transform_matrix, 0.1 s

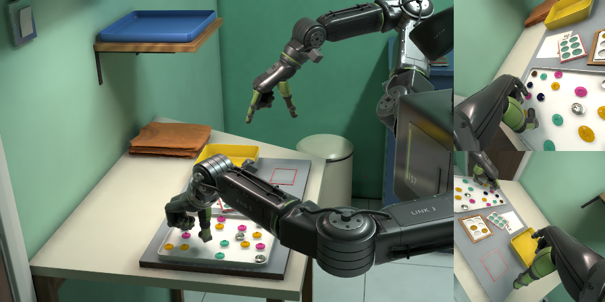R 304 -399 173, 0 0 -100, 100 0 0, 72, tips 15 -12 123, 15 105 124, 6 43 74, -10 40 66, -21 39 60. L 550 -127 36, 1 -3 -100, -43 90 -3, 17, tips 17 -24 106, 17 -70 108, 6 -44 74, -10 -40 66, -21 -39 59. Base. Camera 685 1013 752, -17 -89 -42, -98 21 -5
right matrix: 0.000 1.000 0.000 0.304 1.000 0.000 0.002 -0.399 0.002 0.000 -1.000 0.173; gripper: 0.072; thumb: 0.015 -0.012 0.123; index: 0.015 0.105 0.124; middle: 0.006 0.043 0.074; ring: -0.010 0.040 0.066; little: -0.021 0.039 0.060
left matrix: -0.905 -0.426 0.006 0.550 -0.426 0.904 -0.034 -0.127 0.009 -0.033 -0.999 0.036; gripper: 0.017; thumb: 0.017 -0.024 0.106; index: 0.017 -0.070 0.108; middle: 0.006 -0.044 0.074; ring: -0.010 -0.040 0.066; little: -0.021 -0.039 0.059
base: 0.000 0.000 0.000

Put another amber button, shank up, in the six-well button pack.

right matrix: 0.000 1.000 0.000 0.304 1.000 0.000 0.001 -0.399 0.001 0.000 -1.000 0.173; index: 0.015 0.106 0.124; middle: 0.006 0.044 0.074; little: -0.021 0.039 0.059
left matrix: -0.935 -0.353 0.010 0.576 -0.353 0.935 -0.039 -0.107 0.005 -0.040 -0.999 0.030; gripper: 0.018
